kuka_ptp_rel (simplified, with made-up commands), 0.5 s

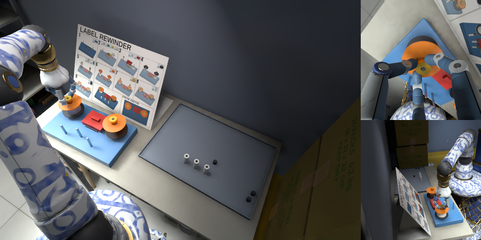R joints -49 38 -27 78 17 68 112, 516 285 119, 0 0 -100, -3 -100 0, 19, tips 0 -15 144, 19 5 146, -18 2 145. Torso joints 506. Camera -12 -192 756, 61 5 -79, 12 -99 4

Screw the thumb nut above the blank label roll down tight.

PTP_REL {A1 -0.05, A2 0.07, A3 0.03, A4 0.02, A5 0.01, A6 -0.07, A7 0.06}
GRIP(28.9)
SET_thumb({thumb_x 0.0, thumb_y -6.0, thumb_z 1.1})
SET_index({index_x 5.1, index_y 2.8, index_z 0.6})
SET_middle({middle_x -4.6, middle_y 3.1, middle_z 0.2})
